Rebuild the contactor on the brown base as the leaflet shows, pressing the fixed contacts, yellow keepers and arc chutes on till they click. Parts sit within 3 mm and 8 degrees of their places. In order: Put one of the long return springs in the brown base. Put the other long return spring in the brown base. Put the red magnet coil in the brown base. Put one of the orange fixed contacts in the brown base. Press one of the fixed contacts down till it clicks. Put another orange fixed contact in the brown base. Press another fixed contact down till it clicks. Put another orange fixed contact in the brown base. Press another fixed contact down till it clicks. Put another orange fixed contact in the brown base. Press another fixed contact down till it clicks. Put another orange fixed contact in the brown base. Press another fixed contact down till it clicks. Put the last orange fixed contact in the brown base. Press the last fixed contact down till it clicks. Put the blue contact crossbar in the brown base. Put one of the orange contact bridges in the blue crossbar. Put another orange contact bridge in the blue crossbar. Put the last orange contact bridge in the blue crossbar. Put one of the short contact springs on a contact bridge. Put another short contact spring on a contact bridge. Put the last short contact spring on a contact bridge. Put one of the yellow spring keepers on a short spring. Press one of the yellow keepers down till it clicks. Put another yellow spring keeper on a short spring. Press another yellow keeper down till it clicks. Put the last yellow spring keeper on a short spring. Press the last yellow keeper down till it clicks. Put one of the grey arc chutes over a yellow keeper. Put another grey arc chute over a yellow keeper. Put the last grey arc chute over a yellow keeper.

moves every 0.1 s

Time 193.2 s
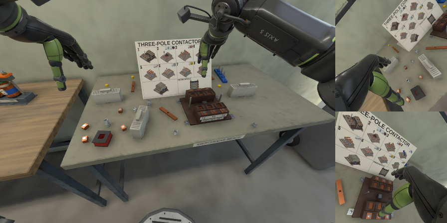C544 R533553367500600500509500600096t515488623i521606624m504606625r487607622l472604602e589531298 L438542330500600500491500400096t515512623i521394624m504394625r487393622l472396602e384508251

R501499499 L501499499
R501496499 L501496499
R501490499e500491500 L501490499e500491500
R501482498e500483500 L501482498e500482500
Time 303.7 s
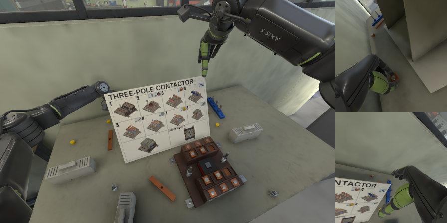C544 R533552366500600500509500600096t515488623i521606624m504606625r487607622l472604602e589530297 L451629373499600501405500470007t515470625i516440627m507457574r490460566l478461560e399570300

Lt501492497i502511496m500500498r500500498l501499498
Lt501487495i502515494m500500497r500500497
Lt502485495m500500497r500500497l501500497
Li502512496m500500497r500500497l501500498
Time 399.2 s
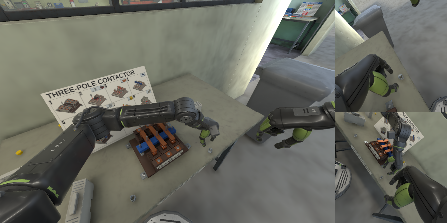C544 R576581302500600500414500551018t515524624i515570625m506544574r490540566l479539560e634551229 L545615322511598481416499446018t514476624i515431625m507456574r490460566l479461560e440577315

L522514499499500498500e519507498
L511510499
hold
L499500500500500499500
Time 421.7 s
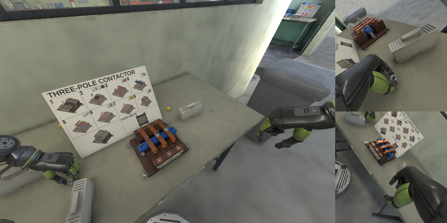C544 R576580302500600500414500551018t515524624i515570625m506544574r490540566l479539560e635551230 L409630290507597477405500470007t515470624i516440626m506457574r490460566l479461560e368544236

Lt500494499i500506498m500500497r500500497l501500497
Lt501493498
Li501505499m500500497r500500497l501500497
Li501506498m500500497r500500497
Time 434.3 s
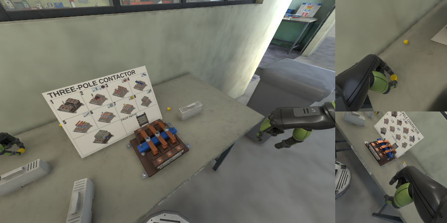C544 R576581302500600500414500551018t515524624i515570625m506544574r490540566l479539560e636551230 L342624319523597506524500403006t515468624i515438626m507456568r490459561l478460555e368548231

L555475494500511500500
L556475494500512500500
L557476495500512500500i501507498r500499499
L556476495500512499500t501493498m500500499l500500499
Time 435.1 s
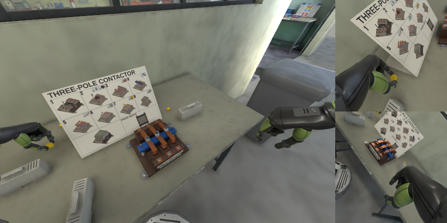C544 R576581302500600500414500551018t515524624i515570625m506544574r490540566l479539560e635551230 L391604314523597498488501401005t515468624i515439626m507456566r490458559l478459553e373536219

L558484500499512499500
L559487502500513499500
L560490504500513499500e492511523
L561492506500512500500t501494499i501507498
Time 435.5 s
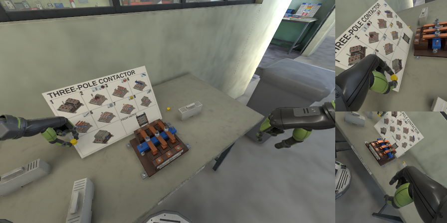C544 R576581302500600500414500551018t515524624i515570625m506544574r490540566l479539560e635551230 L418598314522597493469500405005t515468624i515439626m507456566r490458558l478459553e370537226

L559495508500511500500i501506498m500500501l501501501
L559498509500512499500t501495499r500500501
L560498510500512499500
L560499510500512499500i501505499m500500501l500500501
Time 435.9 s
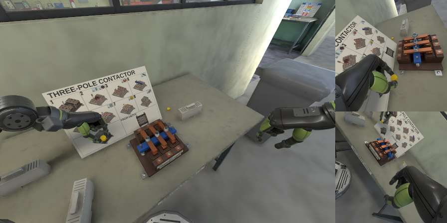C544 R576581302500600500414500551018t515524624i515570625m506544574r490540566l479539560e635551230 L444597317521597489452500412006t515468625i515439626m507456566r490458559l479460554e368551249

L559499510500511499500r500501501
L559499509501511500500e527542568
L556499509501511500500e534530563
L550500507500510500500
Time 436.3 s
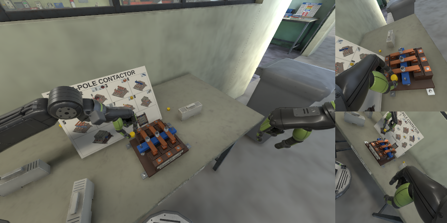C544 R576581302500600500414500551018t515524624i515570625m506544574r490540566l479539560e635551229 L470597321519597486438500422006t515468625i516439626m507456567r490459560l479460554e379569278

L535505504500507500500
L518509501
L506506499501501499500
hold
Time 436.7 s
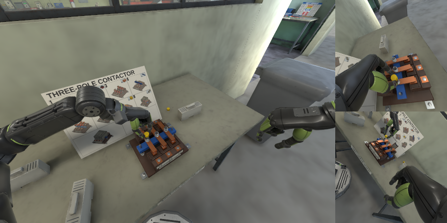C544 R576581302500600500414500551018t515524624i515570625m506544574r490540566l479539560e635551229 L480599323518597484433500426006t515468625i516439626m507456567r490459560l479460554e386574287

L499500499
hold
hold
hold
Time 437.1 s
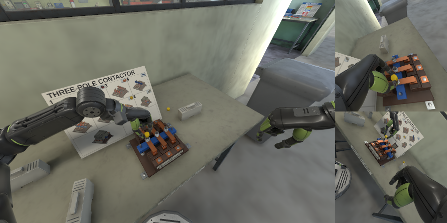C544 R576581302500600500414500551018t515524624i515570625m506544574r490540566l479539560e635551229 L480600323518597485433501426006t515468625i516439626m507456567r490459560l479460554e386574287

L498499498
hold
hold
L499499499
hold
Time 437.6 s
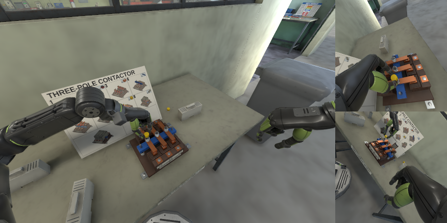C544 R576581302500600500414500551018t515524624i515570625m506544574r490540566l479539560e635551229 L480600323518597485433501426006t515468625i516439626m507456567r490459560l479460554e385574286

hold
L499499500499500500500
L499499500499500499500
L499500500
L499502500
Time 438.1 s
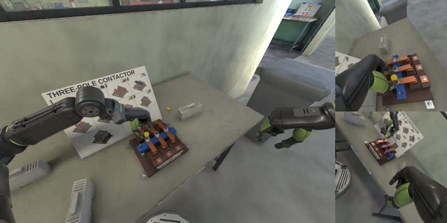C544 R576581302500600500414500551018t515524624i515570625m506544574r490540566l479539560e635551229 L480600323519597484433501426006t515468625i516439626m507456567r490459560l479460554e385574286

L499503499
L499503499
L499503499
L500503499
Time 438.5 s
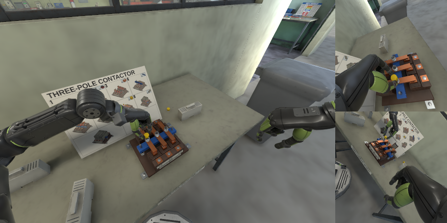C544 R576581302500600500414500551018t515524624i515570625m506544574r490540566l479539560e635551229 L480601323519597484433501426006t515468625i516439626m507456567r490459560l479460554e385575286

L500502499
hold
hold
L499502499t501496499i500505499m500500501
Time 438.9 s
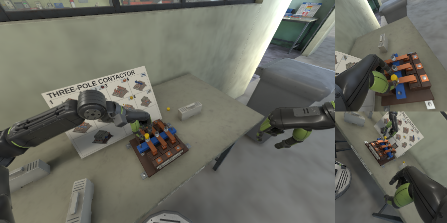C544 R576581302500600500414500551018t515524624i515570625m506544574r490540566l479539560e635551229 L480602323519597484433501426006t515468625i516439626m507456567r490459560l479460554e385575286

L499503499t500499500i500502500m500500501
L499502499t500501500i500499500m500500499
L499499499t500503500i500497500m500500499
L499492499t500505500i500495500
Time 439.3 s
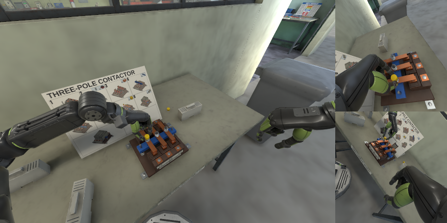C544 R576581302500600500414500551018t515524624i515570625m506544574r490540566l479539560e635551229 L480603323519597484433501426008t515470625i515437626m507456567r490459560l479460554e385576285

L499487498500500502500t500506499i500493499m500500502r500500502l500500502
L497489492498502510500i500496499m500499503r500501503
L494493487497503517500t500502500m499499504r500501503l500500503
L495497491498502513500m499500502
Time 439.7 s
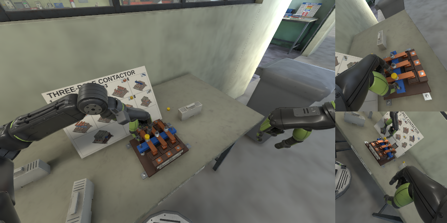C544 R576581302500600500414500551018t515524624i515570625m506544574r490540566l479539560e635551229 L478599320505598481432490428017t515475624i516431625m506455570r490460563l478460557e389572291

L498501497m500500502r500500502
L499506499i499501500m500500502l500500501
L499508499t500499500m500500502r500500502
L498511498m500500502l501501502
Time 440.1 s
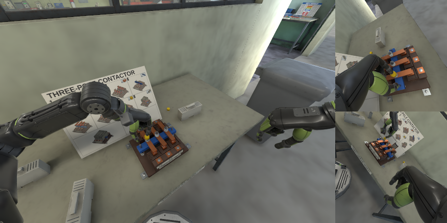C544 R576581302500600500414500551018t515524624i515570625m506544574r490540566l479539560e635551229 L477600320501598481432487428016t515475625i515433625m506456572r490460565l478460558e389573292

L498513498
L497512497m500501501
hold
Li499496502
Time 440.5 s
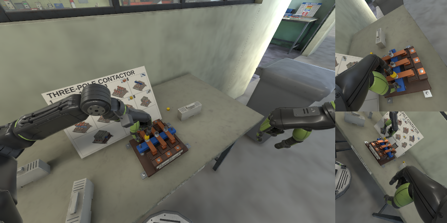C544 R576581302500600500414500551018t515524624i515570625m506544574r490540566l479539560e635551230 L478601320502598483432489428014t515475625i515434624m506457574r491460566l479461560e389573292

hold
L496509497t500503500i499493502
L494499496i499492502
L488490494498498502500i499491502
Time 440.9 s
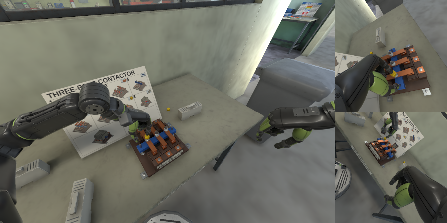C544 R576581302500600500414500551018t515524624i515570625m506544574r490540566l479539560e635551229 L476599319501598481432487428020t515477625i515428626m506457574r491460566l479461560e389572291

L471491490499494500500
L454498485500491499500i500501499
L446504481501490499500i501504499
L445505480501489498500
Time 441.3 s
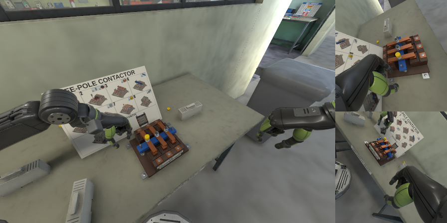C544 R576581302500600500414500551018t515524624i515570625m506544574r490540566l479539560e635551229 L457599313505598482442489419020t515478625i515428626m506457574r491460566l479461560e375565272

L446506481501489498500
L447506482500490499500
L446506483500489499500e499447426
L445506483501489499500e508456430
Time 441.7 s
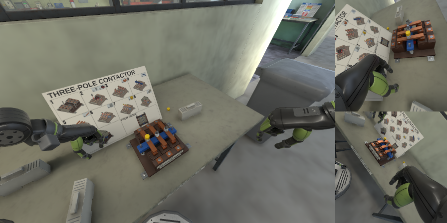C544 R576581302500600500414500551018t515524624i515570625m506544574r490540566l479539560e635551230 L434602305511598485456491410020t515478625i515429626m506457574r491460566l479461560e368543238

L444506486501489498500
L444507490501488498500
L445508498501488499500
L445508506501487499500
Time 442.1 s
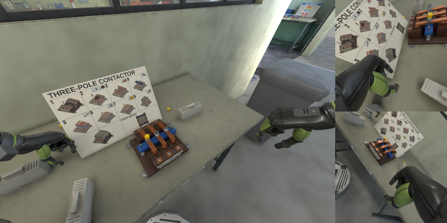C544 R576581302500600500414500551018t515524624i515570625m506544574r490540566l479539560e635551230 L409606303516598489474494404020t515478625i515429626m506457574r491460566l479461560e374533218

L447508516501487499500
L451508524501487499500
L457509533501488499500
L461509539501488499500
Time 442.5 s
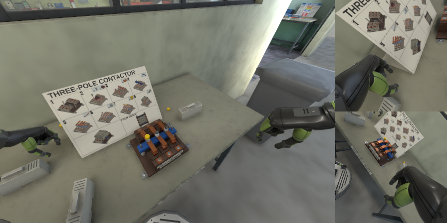C544 R576581302500600500414500551018t515524624i515570625m506544574r490540566l479539560e635551230 L388610315520598494493496400020t515478625i515429626m506457574r491460566l479461560e372536221

L464508543501489500500
L467507544502489500500
L469507545502489500500
L469507546502489500500
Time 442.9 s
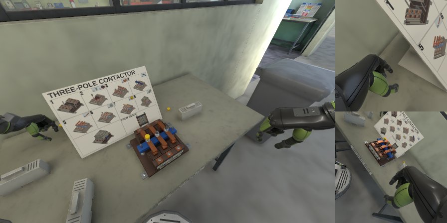C544 R576581302500600500414500551018t515524624i515570625m506544574r490540566l479539560e635551229 L373614334522598500509497400020t515478625i515429626m506457574r491460566l479461560e368544236

L470507546502489500500
L470507545502489500500
L471507542502490500500
L474507538502491500500
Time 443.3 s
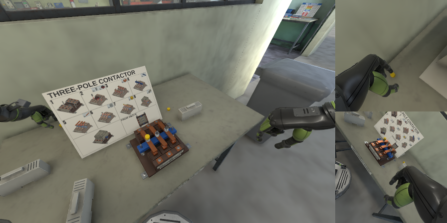C544 R576581302500600500414500551018t515524624i515570625m506544574r490540566l479539560e635551229 L359617353523597505524500403020t515478625i515429626m506457574r491460566l479461560e369555252

L483506527501493500500
L491506517501495500500
L496503508
hold
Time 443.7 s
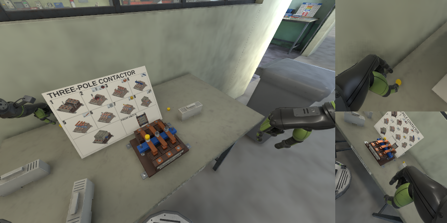C544 R576581302500600500414500551018t515524624i515570625m506544574r490540566l479539560e635551229 L355620360523597507530500405020t515478625i515429626m506457574r491460566l479461560e371561261

hold
hold
hold
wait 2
L502498499
